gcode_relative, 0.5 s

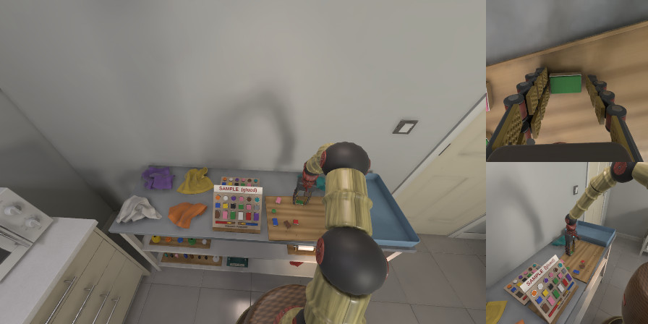R 586 -293 836, 0 0 -100, -44 -90 0, 50. Base. Camera 60 169 1743, 70 -16 -69, -22 -98 0

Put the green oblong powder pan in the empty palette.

G91 G1 X-0.3 Y1.9 Z0.2
